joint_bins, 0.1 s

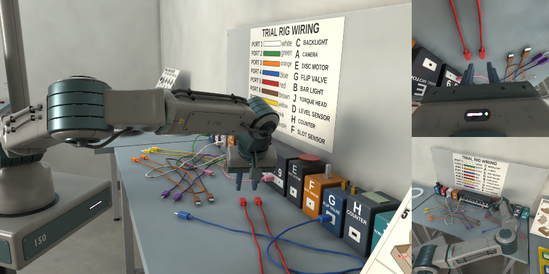R joints 31 71 80 88 -43 67 -67, 578 207 904, -20 46 -86, -92 -40 0, 30. Torso joints 473. Base. Camera 768 -618 1237, -33 91 -24, 94 34 0

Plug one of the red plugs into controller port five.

129 129 127 130 127 126 129 69 128 128 128 128
